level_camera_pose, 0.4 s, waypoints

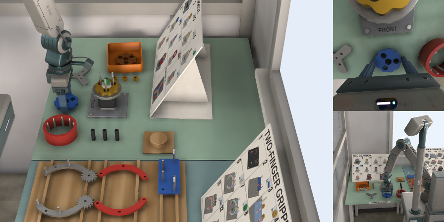R -317 1090 1358, 1 100 0, 0 0 -100, 74. Base. Camera 1104, 0 64 77, 100 0 0
R421772590501600500500500400074 B500500500

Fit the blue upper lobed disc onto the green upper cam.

R424752589501600501500501400064
